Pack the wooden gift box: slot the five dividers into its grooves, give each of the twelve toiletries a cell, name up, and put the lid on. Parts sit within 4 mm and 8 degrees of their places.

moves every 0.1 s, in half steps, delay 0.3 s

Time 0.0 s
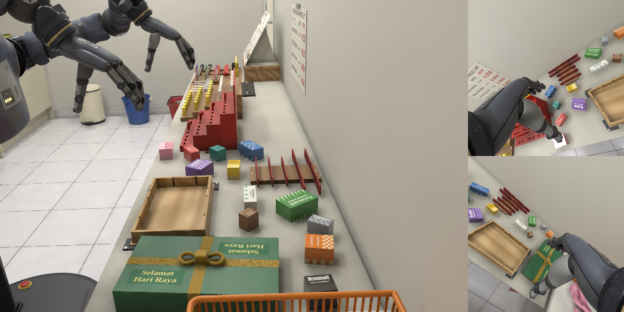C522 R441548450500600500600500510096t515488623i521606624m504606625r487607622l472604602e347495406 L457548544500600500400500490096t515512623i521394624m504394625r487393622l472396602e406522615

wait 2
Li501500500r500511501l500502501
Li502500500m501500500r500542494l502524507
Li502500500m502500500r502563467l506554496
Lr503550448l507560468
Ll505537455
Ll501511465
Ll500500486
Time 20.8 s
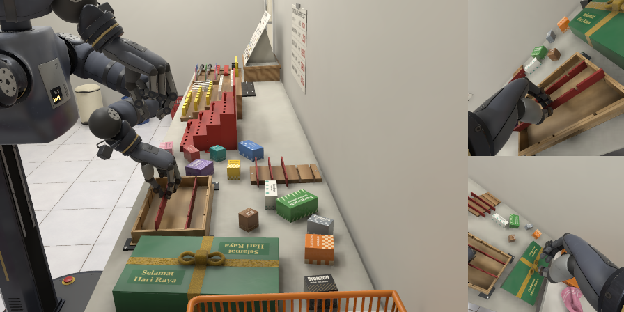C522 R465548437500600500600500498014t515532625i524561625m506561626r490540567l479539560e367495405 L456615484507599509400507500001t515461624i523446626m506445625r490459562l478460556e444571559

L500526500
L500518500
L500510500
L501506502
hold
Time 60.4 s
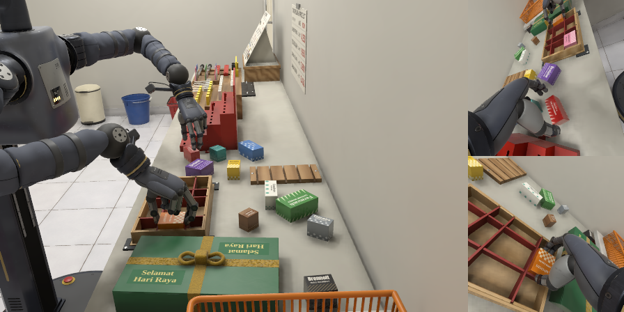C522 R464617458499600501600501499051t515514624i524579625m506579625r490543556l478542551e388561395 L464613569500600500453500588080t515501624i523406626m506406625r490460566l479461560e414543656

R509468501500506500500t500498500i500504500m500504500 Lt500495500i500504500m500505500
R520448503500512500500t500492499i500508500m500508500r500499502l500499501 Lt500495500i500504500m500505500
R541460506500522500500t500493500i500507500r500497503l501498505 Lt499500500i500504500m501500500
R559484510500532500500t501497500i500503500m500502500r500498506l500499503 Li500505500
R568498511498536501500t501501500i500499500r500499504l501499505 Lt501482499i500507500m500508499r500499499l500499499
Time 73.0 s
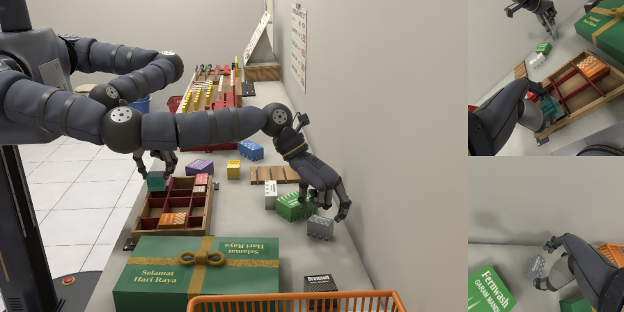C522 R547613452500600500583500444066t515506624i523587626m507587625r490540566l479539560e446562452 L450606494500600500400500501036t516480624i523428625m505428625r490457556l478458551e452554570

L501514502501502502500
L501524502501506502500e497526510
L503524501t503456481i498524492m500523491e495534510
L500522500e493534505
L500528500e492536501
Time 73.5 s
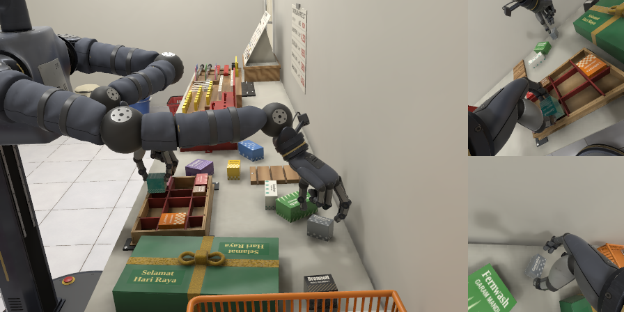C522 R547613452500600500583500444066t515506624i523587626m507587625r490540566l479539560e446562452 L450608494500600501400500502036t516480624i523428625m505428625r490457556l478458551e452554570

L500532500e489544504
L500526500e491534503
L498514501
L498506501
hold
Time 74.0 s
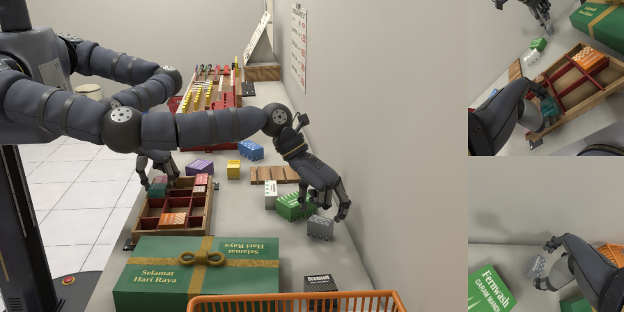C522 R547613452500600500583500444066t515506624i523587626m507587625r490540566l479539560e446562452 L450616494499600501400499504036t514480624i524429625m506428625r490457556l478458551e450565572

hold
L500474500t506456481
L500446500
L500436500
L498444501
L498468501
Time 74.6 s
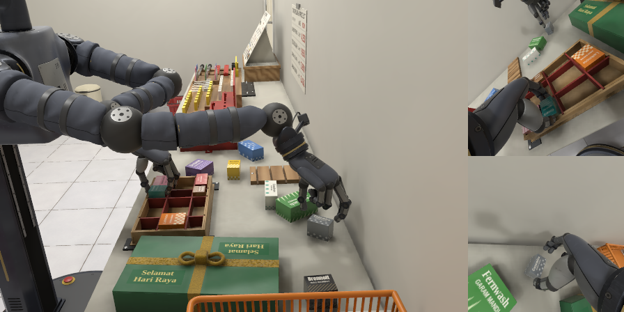C522 R547613452500600500583500444066t515506624i523587626m507587625r490540566l479539560e446562452 L450617494499600501400499504036t514480624i524429625m506428625r490457556l478458551e450566572

L500488500
hold
L500500500
L500504500
L500522500503496501500t507455481
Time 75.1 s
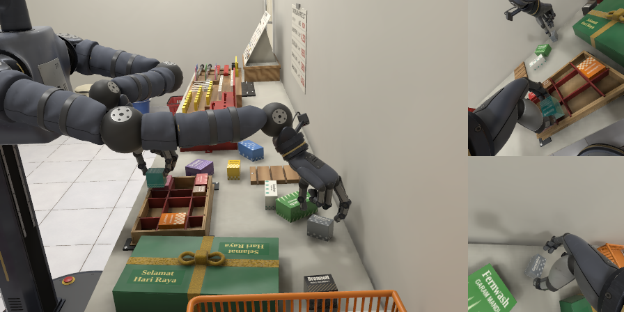C522 R547613452500600500583500444066t515506624i523587626m507587625r490540566l479539560e446562452 L450604494500600501400500504036t514480624i524428625m506428625r490457556l478458551e451561571

L502540499504492500500e494514489
L501538497e495512491
L500528500e497510497
L498528501e496514501
L498532501e496514501
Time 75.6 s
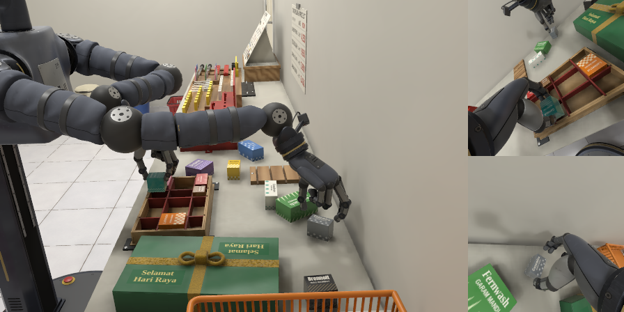C522 R547613452500600500583500444066t515506624i523587626m507587625r490540566l479539560e446562452 L450608494499600502400499501036t516480624i524428625m506428625r490457556l478458551e450563570

L500526500
L500516500
hold
hold
hold
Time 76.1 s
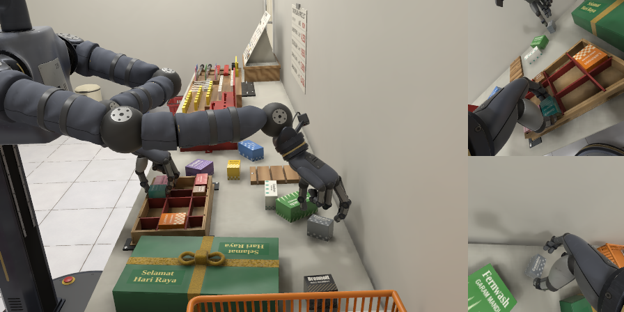C522 R547613452500600500583500444066t515506624i523587626m507587625r490540566l479539560e446562452 L450616494499600503400499500036t516480624i524428625m506429625r490457556l478458551e449566570

R500522500500502500500t500504500i500497500m500496500 Lt503465488i497518495m499517493
R498540501t500505500i500496500m500495500 L500500500t501487498i499506499m500506499
R498534501t500505500m500495500 L501498502t500501500i500499500m500499500
R500516500t500505500i501496500m500495500 L501492502t500502500i501498500m500498500
R500506500t500504500i501496500m500495500 L510470509t500502500i501497500m500497500
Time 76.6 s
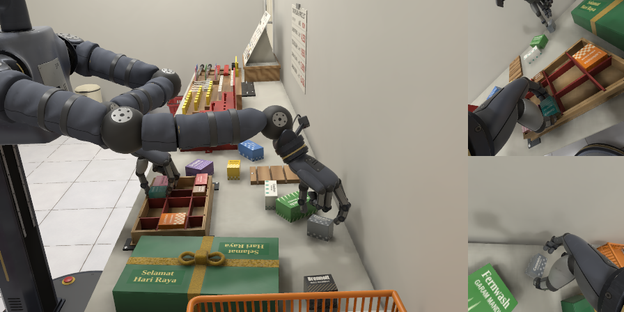C522 R546616452499600500582500443062t515508624i523585626m507585625r490540566l479539560e446562452 L450617494499600503400499500037t516480624i523428625m506428625r490457556l478458551e449566570

Rt500504500i500495500m500495500 L522452520t500503500i500496500m500496500
Rt500504500i500495500m500495500 L547462540t500509500i500491500m500491500r500502504l500502504
Rt500504500i500495500m500499500 L566482559500502500500t499506500i500494500m500494500r500501504l500501503
Rt500499500i500494500m500501500 L577494565498504501500t499503500i500497500r500502507l501502506e510478586
Rt500508499i499496499m499496499 L577498565497504499500t499499500l501500503
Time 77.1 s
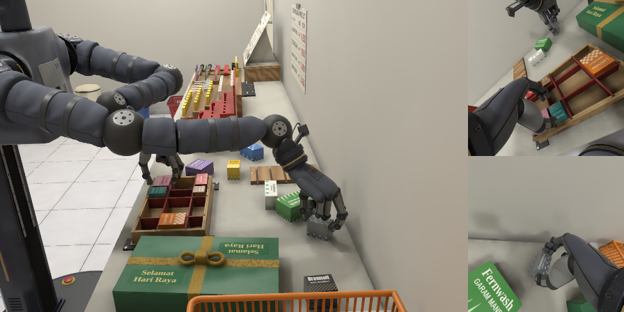C522 R546620452500600500583500444049t515514624i524579626m507578625r490540566l479539560e446564454 L454610497499600502400499500046t516484625i524423626m506424626r490457556l478458551e450564572

R499496498t502527494i499488497m499487496r500501498l500501498 L575500566497504499500r500500504l500500503
R497488499t504543486i498481495m499480494r500500497l501500497 L575500566r500500502l500500502
R496462500500502500500t505546483i498478494m499479493r500500497l501501497 L578498567500504500500r500500502
R490438502500504500500t505546483i498476494m499477493r500500497l501501497 L575500566499504498500e489484568
R467428504500514500500m500477492r500500497 L575502566497504499500r500500501l501500501
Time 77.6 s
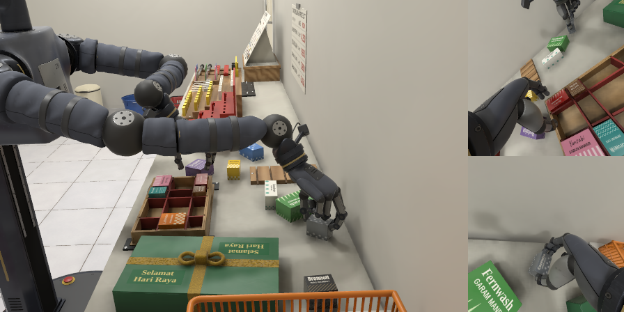C522 R546619452499600500582500443045t515516624i524576625m506576625r490540565l478539559e446564454 L474609514499600501400499503055t515488625i524418626m506419626r490459564l478460557e452559594

R439434503500524500500r500500497l500500498 L572506563
R422458503500530500500t505546482r500500497l500500498e473510438 L559516551499502498500r500500501
R414482504501534502500e472514448 L541524536499502498500l500501501
R411496507501536502500r500501498l500501498 L522518520
R411500507501536502500 L507506508500500500500
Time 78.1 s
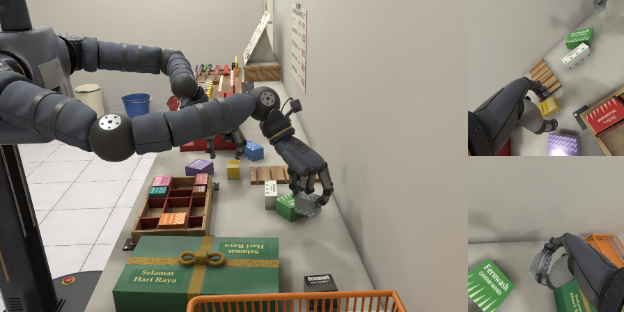C522 R539605453500600500576500435044t515517624i525575625m507575625r490540560l479540555e443563443 L493610530499600500400499506055t515488625i524418626m506419626r490459565l479460559e449557611

R410502505501536502500
R412502505501536502500m498477492r499501498l500501498
R417502507501534502500e480516480
R422500508501530502500e488476468
R422500508501530504500t506546482r500502499e496426455
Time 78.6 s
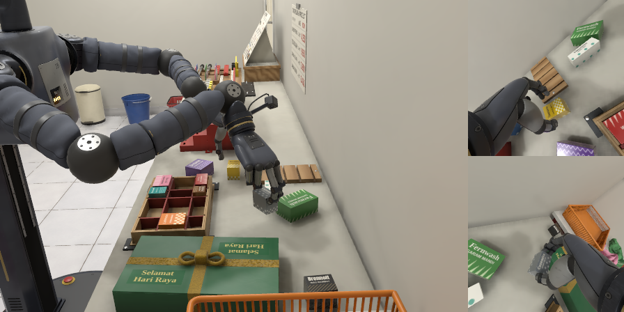C522 R516602454501600500552499414044t515517624i525575625m507576625r490541558l479541552e436569432 L499613535500600500400500508055t515488625i524418626m506419626r490460566l478461560e448558614

R417500505501534504500e500396455
R411502503501538504500e498404465
R410504503501538502500e495420476
R422514503501532502500e494450485
R441524502501524504500e495482491
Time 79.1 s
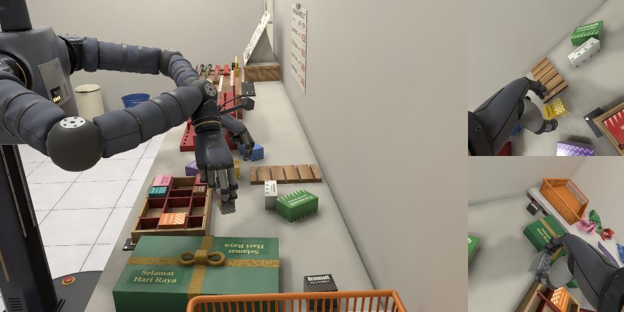C522 R492602456501600500521499402044t515517624i525575625m506575625r490543555l478542550e432558423 L499613535500600500400500507055t515488625i524418626m506419626r490460566l478461560e448558614

R467522502501514504500e496500495
R487510500
hold
hold
R501512502501500502500e503494503
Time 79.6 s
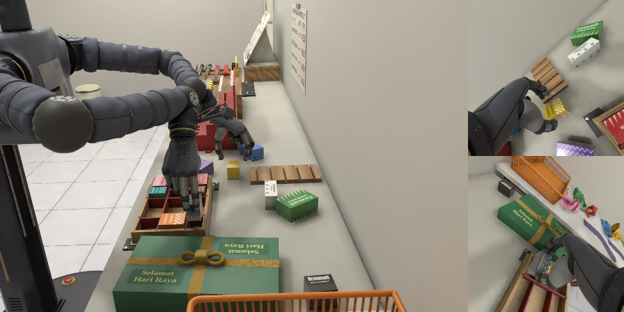C522 R476606457501600500499500400044t515517624i525575625m506575625r490543555l478542550e431547418 L499613535500600500400500507055t515488625i524418626m506419626r490460566l478461560e448558614

R501526502501500504500e507488506
R500528500e507492508
R500522500e503494503
R500524500e503494503
R500528500e503496503
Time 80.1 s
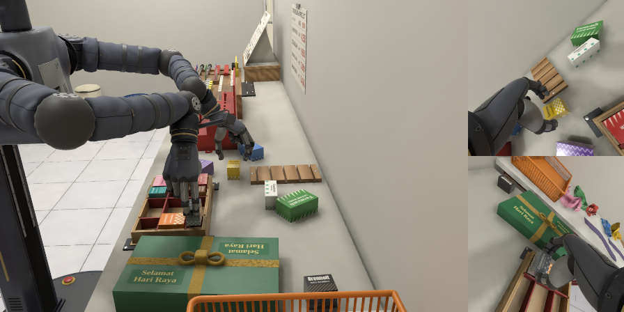C522 R476610457499600501499500400044t515517624i525575625m506575625r490543555l478542550e432546419 L499613535500600500400500507055t515488625i524418626m506419626r490460566l478461560e448558614

R500522500e504502505
R500514500e500504500
Re501506502
hold
hold
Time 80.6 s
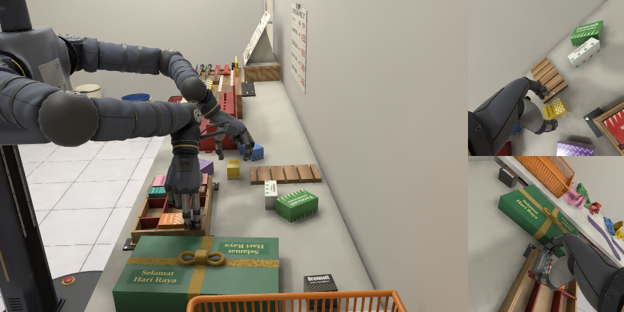C522 R476616457498600501499501400044t515517624i525575625m506575625r490543555l478542550e433546420 L499613535500600500400500507055t515488625i524418626m506419626r490460566l478461560e448558614

hold
Rt502525495i498487498m500488497 L500522500t500495500i500505500m500505500
R498498501t499500500i500499500m500499500 L499540498
R500496500t500499500i500501500m500501500 L500534500t500495500i500505500m500506500
R502488499t500498500i500503500m500503500 L500516500t500496500i500506500m500506500
R503460497500498500500t501498500i500504500m500504500e498466494 Lt500496500i500506500m500506500
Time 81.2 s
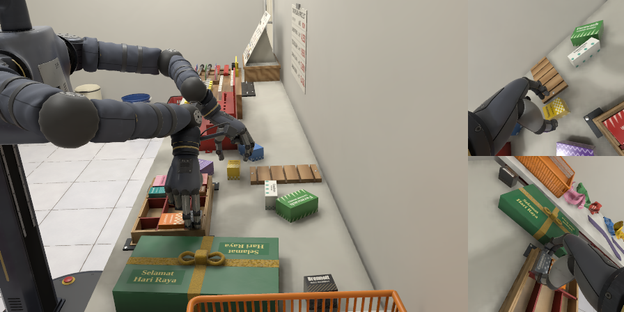C522 R476617457499600501499501400044t515517624i524576625m506576625r490543555l478542550e433546420 L499615535500600500400500508053t515487625i524420626m506420626r490460566l478461560e448559614

R509432490501492502500t500492499i500508500m500508500r500499502l500499501e496434495 Lt500496500i500506500m500506500
R525432476500480504500t500490499i500510500m500510500r500498506l501498505e491428493 L500498500t500495500i500506500m500506500
R540452464498470507500t500494500i499506500m500506500r500499504l500499504e484450487 Lt500495500i500506500m500506500
R548476457497464510500r500497504l501498504e484478485 Lt500499500i500501500m500501500
R552492455497462510500r500499505l500499504e486492486 L500500500t501482496i498508498m500508497r500500498l500499498
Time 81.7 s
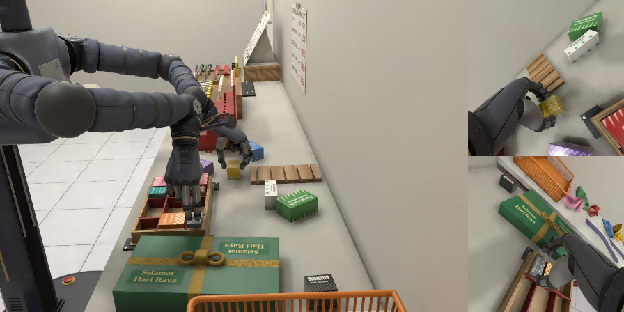C522 R477609456498600501502501400055t515511624i524581626m507581625r490543556l478542551e432539420 L499620535500600500400500507036t515480625i524429626m506429626r490460566l478461560e447561613

R550500456496462508500t500501500l501499504e490492491 L500498500t503465488i497516495m499516493r500500497l501500497
R550498456496462508500r500501503e490498489 L500490500t505454479i497523491m499522489r500500497l501499497
R550498456496462508500r500500502l500500502e489508487 L497460499500502500500t505456480r500500497l501499497
R547502455496462506500l500500501 L496430495500506500500t505456480i497525491m499524489r500500497
R548502457496462506500 L487424483500518500500r500500497l500500498e507458506
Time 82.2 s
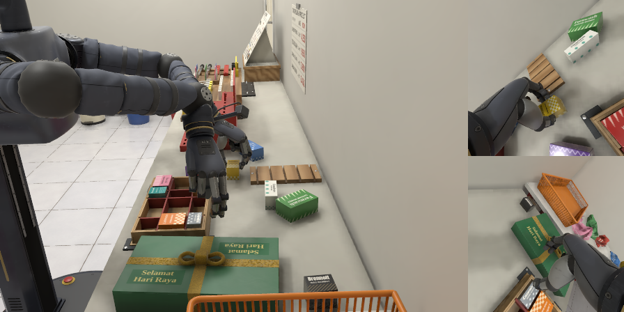C522 R488602446491600498530501405067t515505624i524587626m507587625r490540563l478539557e429532417 L499619535500600500400500507031t515478625i524432626m507432626r490460565l478461559e447561613

R548500457494460507500 L477436472500530500500t505455479r500500497l500500498e505460507
R549500459493460505500 L470462466500534500500
R549500459493462505500 L470484464500536500500t506455479i497523492m495524489r500499497l500499498
R548502457493462505500 L470496464500538500500
R548502457492462503500 L470498464498538501500
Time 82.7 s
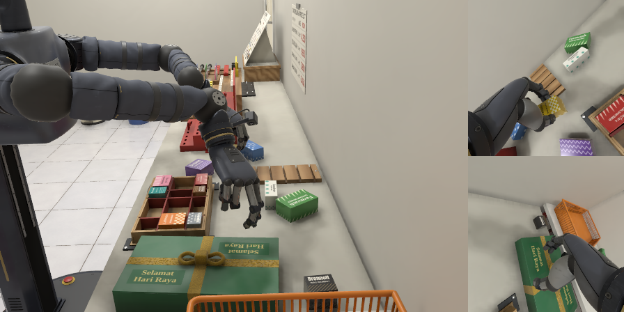C522 R502602433485598489565501424066t515506624i524587626m507587625r490540566l479539560e427533415 L496604531500600500402500520029t514477624i524433625m510433625r490460560l479460554e448553615

R546502457492462503500 L470500464498538501500t508455479r500499498l500499498
R547500459492462503500 L470500464500538500500
R549500459492462501500e507504506 L470500464500538500500
R549502459492462501500 L470500464500538500500e505494490
R547502459492462501500 L470500464500538500500e505492490
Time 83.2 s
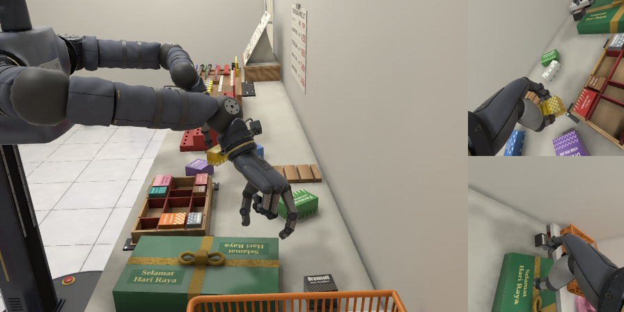C522 R515602420486596477587501451066t515506624i524587626m507587625r490540566l479539560e427535414 L488602522500600500415500552029t514477624i525433626m510432625r490459557l478459552e449553614

R546502457492462501500 L470498464498536501500e505494485
R546512457491462499500 L470500464498536501500
R545522460493462498500 L470500464500538500500
R534544470496472500500 L470500464501538502500
R521558482496484500500 L472500464500538500500t508455479i495523491m495525488r500499500
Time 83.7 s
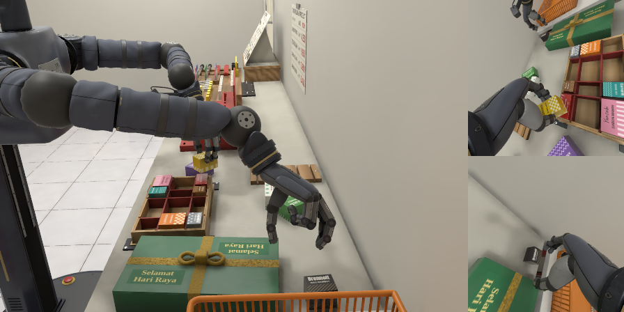C522 R528602408494594466599501485066t515506624i524587626m507587625r490540566l479539560e430537417 L479602512500600500438500579029t515477625i525433626m510433625r490458556l478458551e450551611

R508544493497492499500 L470498464498538501500
R502516499 L470500466500536500500
L468500465500536500500i498525491m502519491
L470504466500536500500t501454478m503517492
L476516470498530501500t499454479
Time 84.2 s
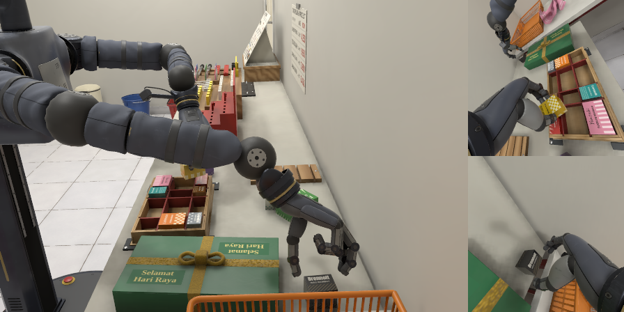C522 R536612401502592461600501506066t515506624i524587626m507587625r490540566l479539560e434547423 L471603502500600500470500595029t519478625i522432626m503435625r490457556l478458551e452552604

L482524479498524501500
L490518489t497455479i499525490m501519491
L495506498500504500500
hold
Li497523491m499521489
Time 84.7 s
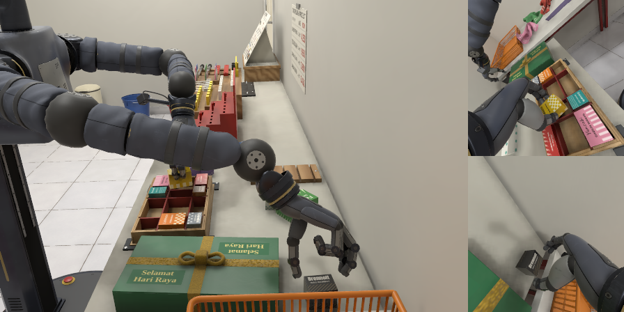C522 R536612401502592461600500506066t515506624i524587626m507587625r490540566l479539560e434547423 L465606494500600500499500600028t521477625i522432626m504436625r490457556l478458551e453556596

L502500499
L501506497499504498500i496522492m497524488
L501514497499508498500
L499514498501506497500
R500500500 L500512500t508455479
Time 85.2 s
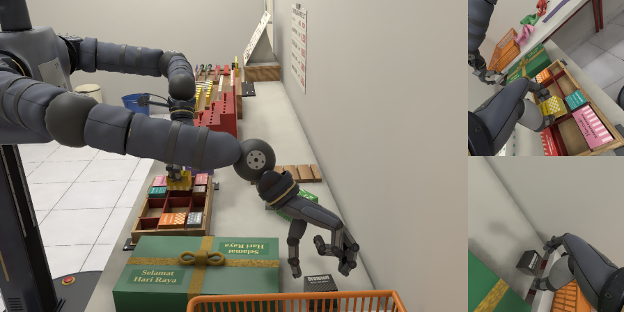C522 R536612401502592461600500506066t515506624i524587626m507587625r490540566l479539560e434547423 L464607494500600500501500600029t513477624i526434625m509432626r490457556l478458551e452556596

L500514500
L500520500
L500528500e498508501
L500534500t508454479m501523489
L503534503
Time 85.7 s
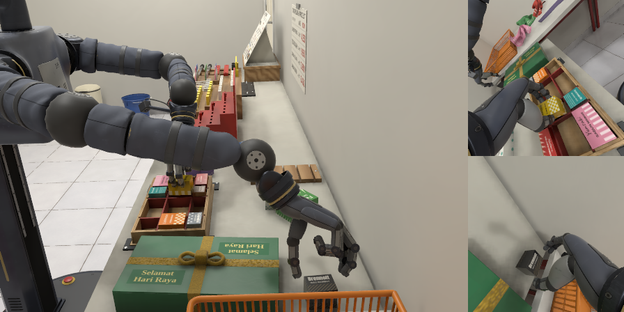C522 R536612401502592461600500506066t515506624i524587626m507587625r490540566l479539560e434547423 L464610493502600500505500600029t513477624i525434625m504432626r490457556l478458551e452559595

L505530502i495523491m501522491
hold
Lt502454479m498520493
hold
L506510504501500502500
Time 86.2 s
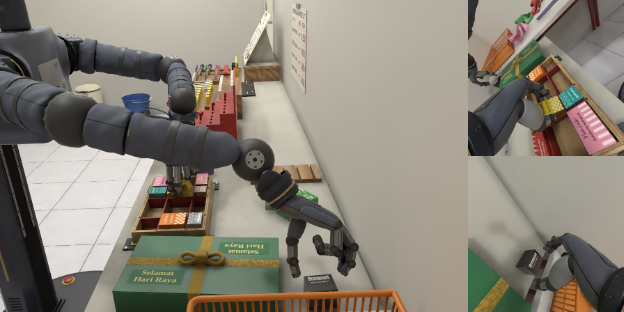C522 R536612401502592461600500506066t515506624i524587626m507587625r490540566l479539560e434547423 L464616493502600500505500600029t518478624i526433626m507434624r490457556l478458551e452561594

hold
hold
L508486504
L508460504
L503448503
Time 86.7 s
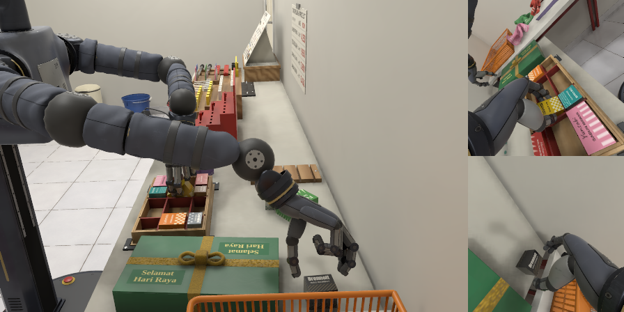C522 R536612401502592461600500506066t515506624i524587626m507587625r490540566l479539560e434547423 L463616493502600499506501600029t518478624i525433626m505434624r490457556l478458551e452561594

L500450500
L498468501
Lt503454479m500521490
L500500500
hold
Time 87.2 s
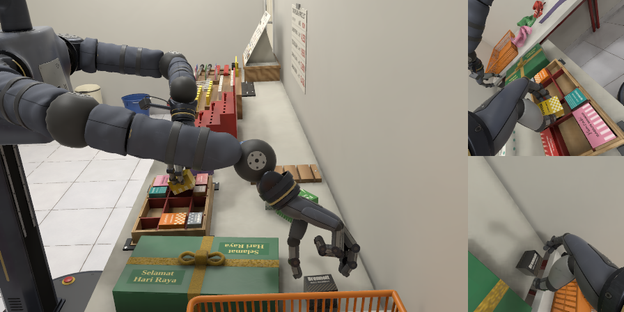C522 R536612401502592461600500506066t515506624i524587626m507587625r490540566l479539560e434547423 L464607493502600500505500600029t516478624i524433626m505434625r490457556l478458551e453557595

hold
L498496501
L500492500499500503500
L504496500499500515500
L506506500500498528500
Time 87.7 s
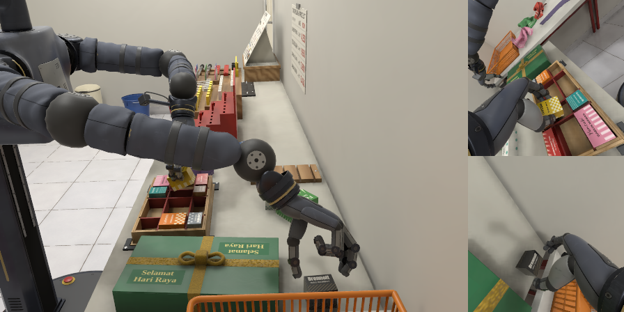C522 R536612401502592461600500506066t515506624i524587626m507587625r490540566l479539560e434547423 L464605493501600500505500600029t515477624i525433626m506433625r490457556l478458551e453556595

L506510500500498534500
L506508500499498537500
L506508500499498537500e496522478
L506508500497498533500e498516477
L504504500499498520500e499510485
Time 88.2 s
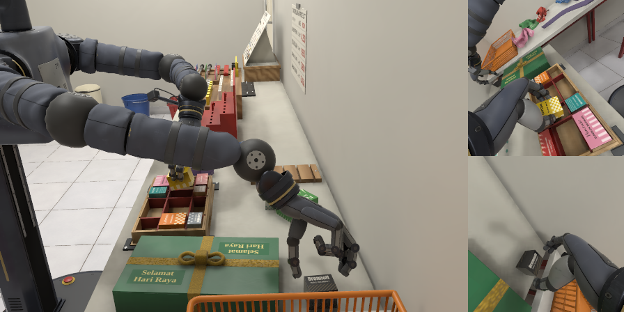C522 R536612401502592461600500506066t515506624i524587626m507587625r490540566l479539560e434547423 L465606493487599500504501600029t515477624i525433626m506433625r490457556l478458551e452559593

hold
L498500501
L498500501500500500500
L500502500
L500512500502496499500
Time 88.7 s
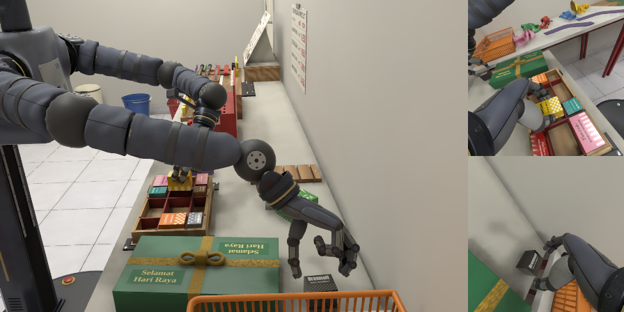C522 R536612401502592461600500506066t515506624i524587626m507587625r490540566l479539560e434547423 L465607493462592498502503600029t514477624i525433626m506433625r490457556l478458551e451563589

L498522501502492499500
L499526503
L499522503
L500522500
L500524500
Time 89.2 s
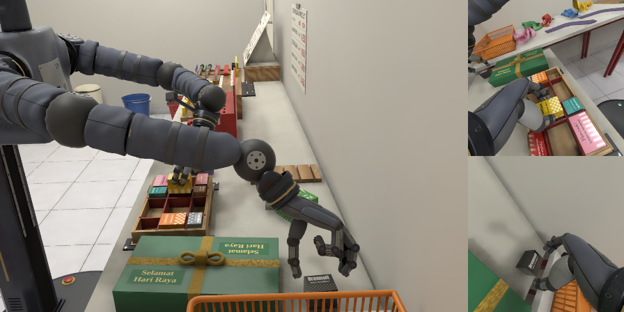C522 R536612401502592461600500506066t515506624i524587626m507587625r490540566l479539560e434547423 L465610493462592498499502600029t514477624i525433626m506433625r490457556l478458551e451565589

L500520500
L500514500
hold
hold
hold
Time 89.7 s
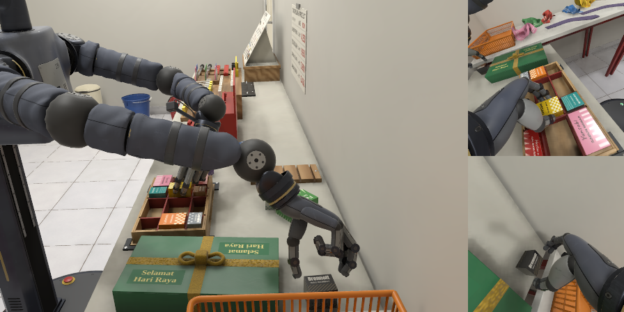C522 R536612401502592461600500506066t515506624i524587626m507587625r490540566l479539560e434547423 L465615493462592498499502600029t514477624i525433626m506433625r490457556l478458551e450568589

R500526500t500505500i500496500m500496500 Lt504464488i497518494m499517494
R500550500t500506500m500495500 L500500500t501487497i499506498m500506498
R501542502i500496500m500495500 L500498500t500501500i500499500m500499500
R500518500t499505500i500495500m500495500 L500490500t500501500i500498500m500498500
R500504500t499504500i500495500m500495500 L498462501t500502499i500496500m500496500
